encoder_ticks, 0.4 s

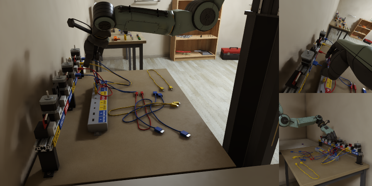R joints 7 18 80 -43 -87 105, 638 -215 149, 32 -14 -94, -30 -95 5, 10, tips 22 35 129, 24 78 131, 8 52 89, -13 48 80. Torso joints 800. Base. Camera 748 674 434, -32 -84 -43, -93 36 -1
2124,2258,2956,1564,1057,3242,10,22,35,129,24,78,131,8,52,89,-13,48,80,800,0,0,2048

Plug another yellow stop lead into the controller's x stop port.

2122,2253,2995,1563,1029,3220,11,22,35,129,24,78,131,8,52,89,-13,48,80,800,0,0,2048
